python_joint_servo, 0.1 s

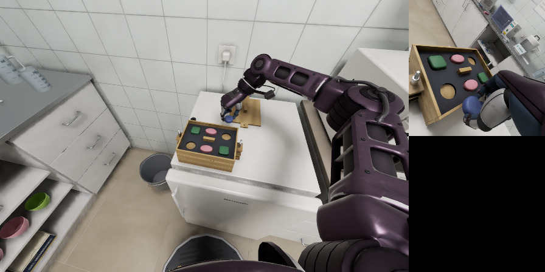R joints 93 47 -96 75 128 -74 -74, 526 -178 122, 1 0 -100, -11 99 -1, 16, tips 13 19 104, 12 59 105, 5 36 54, -8 34 49, -18 33 45. Torso joints 647. Base. Camera 128 -15 514, 63 -11 -77, -17 -99 0
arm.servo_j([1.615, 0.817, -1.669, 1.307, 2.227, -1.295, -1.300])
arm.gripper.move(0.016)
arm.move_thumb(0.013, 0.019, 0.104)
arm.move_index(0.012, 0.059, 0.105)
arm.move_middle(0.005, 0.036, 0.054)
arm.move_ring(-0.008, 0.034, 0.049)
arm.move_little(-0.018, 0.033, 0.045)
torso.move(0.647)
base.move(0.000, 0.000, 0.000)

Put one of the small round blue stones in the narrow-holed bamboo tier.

arm.servo_j([1.612, 0.872, -1.678, 1.489, 2.218, -1.270, -1.281])
arm.gripper.move(0.001)
arm.move_thumb(0.013, 0.030, 0.102)
arm.move_index(0.015, 0.047, 0.102)
arm.move_middle(0.005, 0.037, 0.053)
arm.move_ring(-0.008, 0.034, 0.048)
arm.move_little(-0.018, 0.034, 0.044)
